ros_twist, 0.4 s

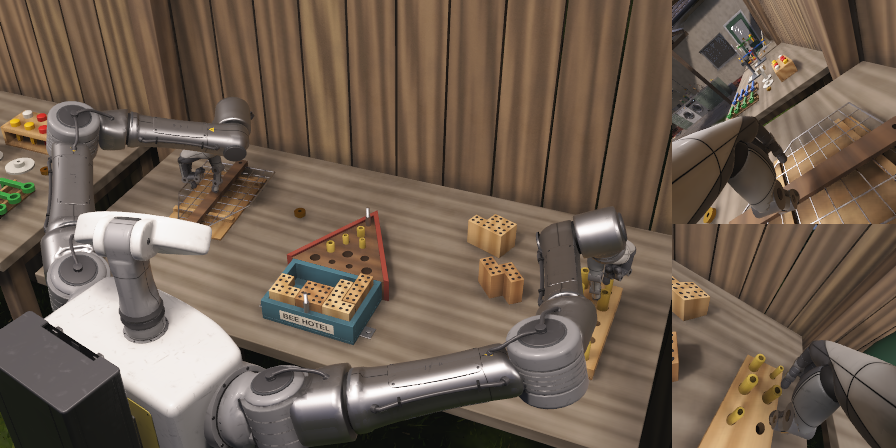R 770 -445 103, 0 0 -100, 100 0 0, 20, tips 14 25 134, 16 76 135, 7 47 80, -11 43 71. L 617 482 68, -1 0 -100, 33 -94 0, 25, tips 14 -22 134, 17 -79 136, 6 -47 80, -11 -44 71. Base. Camera -483 -836 1188, 62 51 -60, 61 -79 -4

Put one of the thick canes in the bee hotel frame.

right_twist: {linear: {x: -0.004, y: -0.001, z: 0.003}, angular: {x: 0.00, y: 0.00, z: 0.00}}
right_gripper: {position: 0.020}
right_thumb: {thumb_x: 0.000, thumb_y: 0.000, thumb_z: 0.000}
right_index: {index_x: 0.000, index_y: 0.000, index_z: 0.000}
right_middle: {middle_x: 0.000, middle_y: 0.000, middle_z: 0.000}
right_ring: {ring_x: 0.000, ring_y: 0.000, ring_z: 0.000}
left_twist: {linear: {x: -0.004, y: -0.001, z: 0.004}, angular: {x: 0.01, y: 0.00, z: 0.00}}
left_gripper: {position: 0.026}
left_thumb: {thumb_x: 0.000, thumb_y: 0.000, thumb_z: 0.000}
left_index: {index_x: 0.000, index_y: 0.000, index_z: 0.000}
left_middle: {middle_x: 0.000, middle_y: 0.000, middle_z: 0.000}
left_ring: {ring_x: 0.000, ring_y: 0.000, ring_z: 0.000}
cmd_vel: {linear: {x: 0.072, y: -0.005}, angular: {z: 0.000}}
